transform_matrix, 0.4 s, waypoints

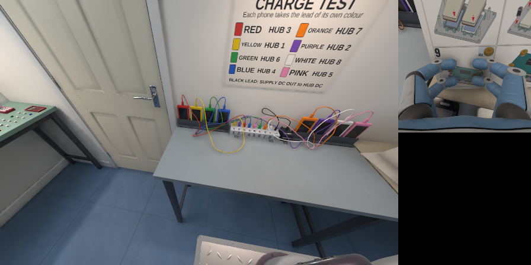R 707 -674 897, 85 15 -50, 18 -98 1, 26, tips 19 -21 131, 18 21 130, -18 21 130, -18 -21 131. Base. Head 9 42. Camera 281 203 1415, 73 11 -67, 15 -99 0
matrix: 0.490 0.184 0.852 0.707 0.100 -0.983 0.155 -0.674 0.866 0.010 -0.501 0.897; gripper: 0.026; thumb: 0.019 -0.021 0.131; index: 0.018 0.021 0.130; middle: -0.018 0.021 0.130; ring: -0.018 -0.021 0.131
base: 0.000 0.000 0.000
head: 0.151 0.740

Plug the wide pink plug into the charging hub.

matrix: 0.496 0.122 0.860 0.731 0.068 -0.992 0.102 -0.668 0.866 0.008 -0.500 0.896; index: 0.018 0.021 0.131; middle: -0.018 0.021 0.131
head: 0.150 0.740
